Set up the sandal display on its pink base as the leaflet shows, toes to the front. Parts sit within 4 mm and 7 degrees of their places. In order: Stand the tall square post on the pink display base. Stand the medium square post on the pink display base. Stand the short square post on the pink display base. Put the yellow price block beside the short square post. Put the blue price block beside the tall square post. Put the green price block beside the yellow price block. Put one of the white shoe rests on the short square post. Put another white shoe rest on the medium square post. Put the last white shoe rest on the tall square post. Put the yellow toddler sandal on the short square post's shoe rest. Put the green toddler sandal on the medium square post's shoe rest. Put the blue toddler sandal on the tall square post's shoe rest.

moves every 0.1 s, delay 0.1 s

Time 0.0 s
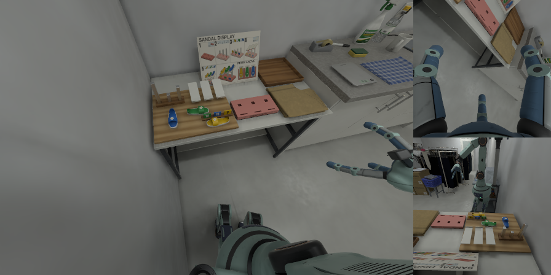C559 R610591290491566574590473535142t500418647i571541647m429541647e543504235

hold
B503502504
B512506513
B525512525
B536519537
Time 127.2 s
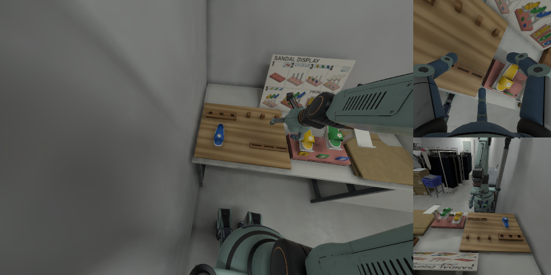C559 R579618337512586549599495484098t500443647i550529647m451528646e555506245

R448513509493499508500
R447514510490499508500
R448515510487500507500
R449516509484500505500
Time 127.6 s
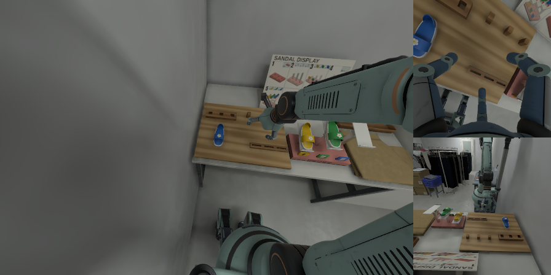C559 R556624340502592539599504485098t500443647i550529647m451528646e553509254

R452517509482500503500
R454518510482500502500
R454519509483500501500
R455521508485500500500
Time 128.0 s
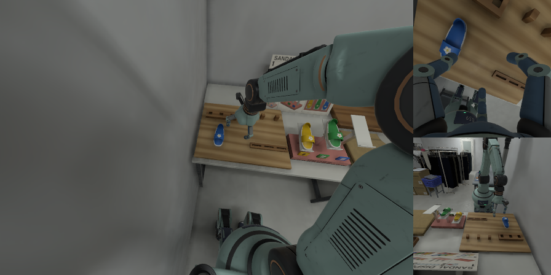C559 R535631344499599514599503483098t500443647i550529647m451528646e547517271

R461523507490500500500
R471524505495501500500
R485520502498501500500
R496515501
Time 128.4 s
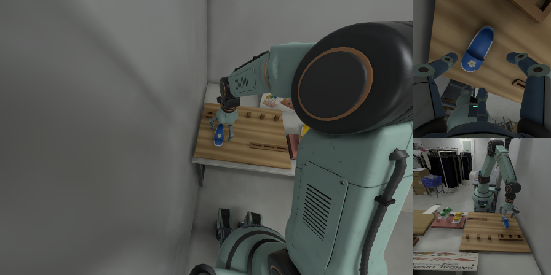C559 R520641346500600500598500482098t500443647i550529647m451528646e540526282

R500507500
hold
R500500500
hold
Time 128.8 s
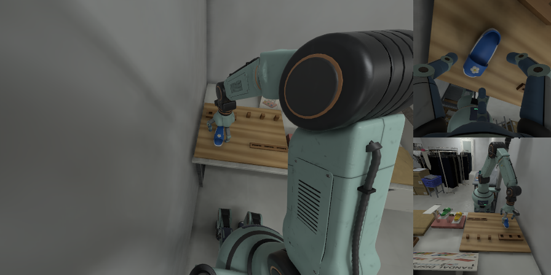C559 R519644346500600500598500482098t500443647i550529647m451528646e540526283

hold
hold
R501506500t500513500i490494500m511494500
R501513500
R500520500t500511500i490494500m511494500
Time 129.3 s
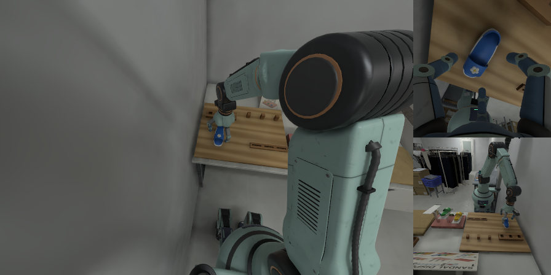C559 R519646346500600500598500482086t500449647i545526647m456525646e540528284

R500523500t500511500i490494500m510494500
R500521500t500502500i497498500m503498500
R501515500t500506499i492496499m508495499
R501508500t500509498i490494497m511493497
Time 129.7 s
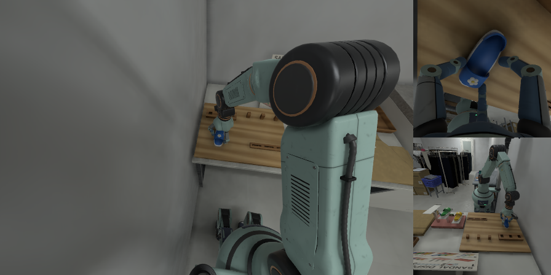C559 R519654346500600500598500482068t500457647i536521647m465522646e539532288

R500504500m510492498
Rt500512498i492494498m510491498
Rm509491498
Rt500511498
hold
hold
Ri494494499m508490498
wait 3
R500500500i494493498m507489497
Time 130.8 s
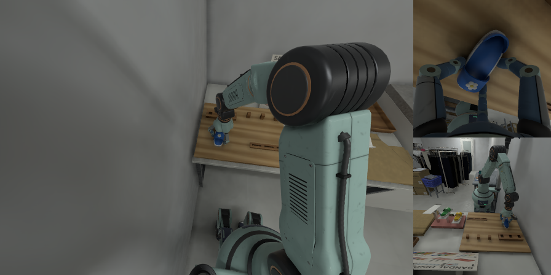C559 R520656346500600500598500482063t500458646i532519646m467521646e539532289

R500495500
R500489501
R500486501
R500486500
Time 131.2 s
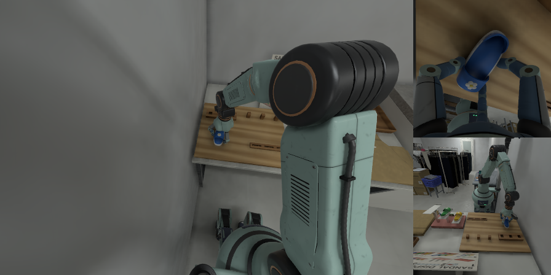C559 R520652346500600500598500482063t500458647i532519646m467520646e539530287

R499491500i495493499m507490498
hold
hold
hold
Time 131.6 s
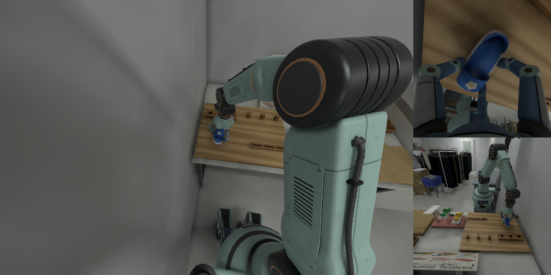C559 R519650346500600500598500482063t500458647i532519646m467520646e539529286

R504494499
R509488499
R520481497502500500500i496493499m507489498
R532477495504499501500
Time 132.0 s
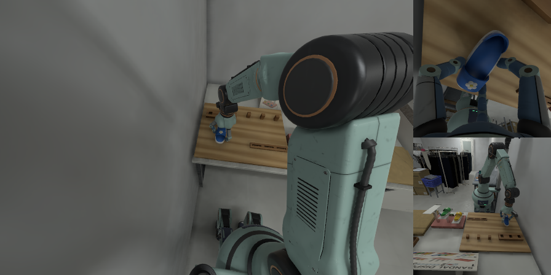C559 R524645345500600501598500482063t500458647i532519646m466520646e542526282

R542476493508499501500
R547477492512500500500
R549478491514500499500
R550480491514499498500
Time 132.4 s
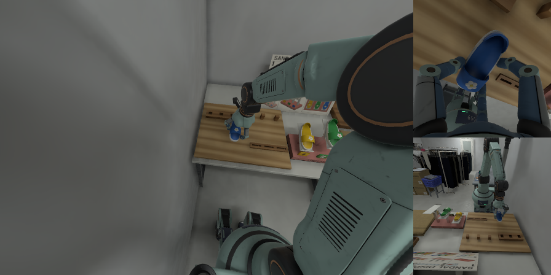C559 R544635343499598518599504483063t500458647i532519647m466519646e551515268

R551481492513499497500i497492498
R551482492512500496500
R550484492510501495500
R551484492508501494500
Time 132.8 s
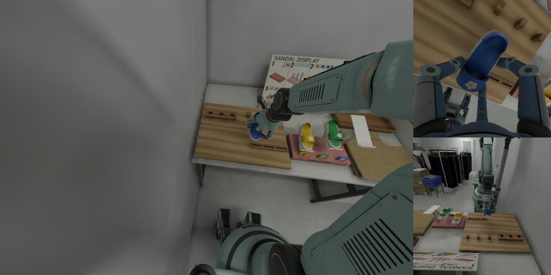C559 R566627339503593536599502485063t500457647i533518646m467519646e556509255

R552485492506500493500
R552485492504500493500
R552485493502501493500
R552486493500501494500
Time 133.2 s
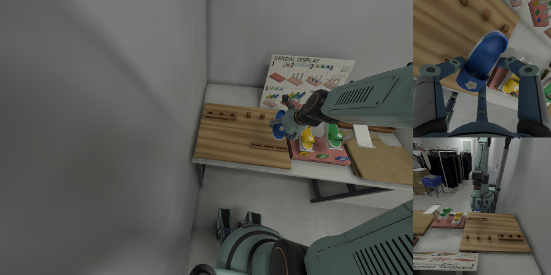C559 R589620336512590542599494484063t500457647i533518646m467519646e558507249

R552487493497501496500
R553487494496501497500
R553488494495500498500
R553488494493500499500
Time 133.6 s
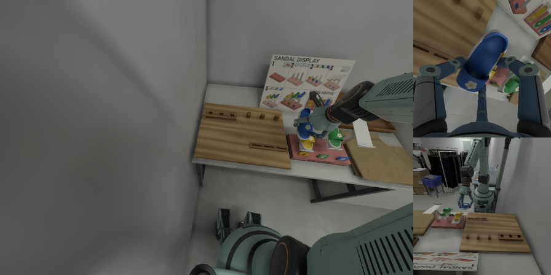C559 R612614333516591537598489484063t500457647i533518646m467519646e562508251

R553489494492500501500
R553490494493499502500
R553490494493499504500
R554491494494499505500
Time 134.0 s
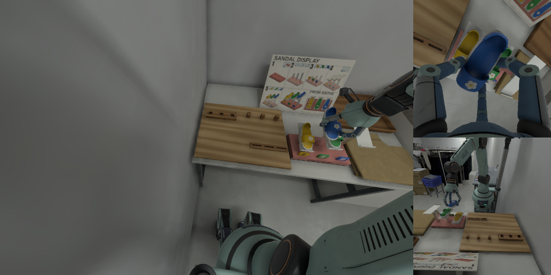C559 R635609330512596527599491487063t500457647i533518646m467519646e573513258

R554493495495499506500
R554495495496499506500
R552498495497499505500
R546502496499500503500
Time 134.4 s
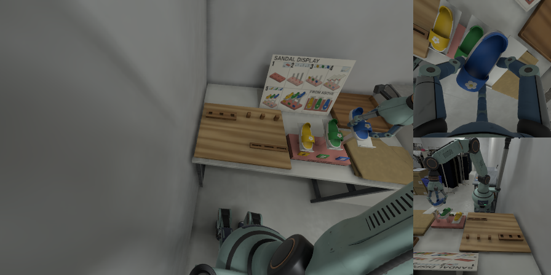C559 R658607327502598520599500489063t500457647i533518646m467519646e591523264

R533508499500500501500
R519513501
R508513502
R502511503
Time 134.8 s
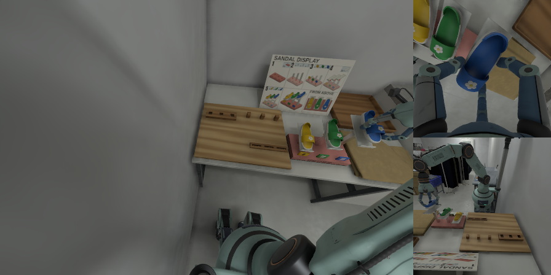C559 R668612327501598520599501489063t500457647i533518646m467519646e599529267

R500507502
hold
hold
hold
hold
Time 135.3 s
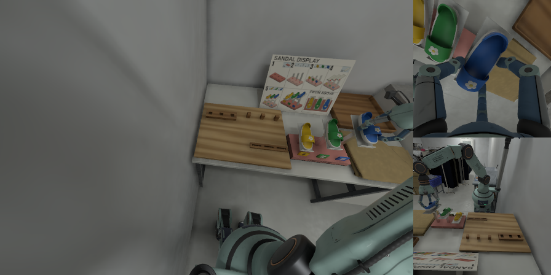C559 R668614328502598520599501489063t500457647i533518646m467519646e599530267

R500504500500501500500
R500508499
R500509500500501501500
R500507501
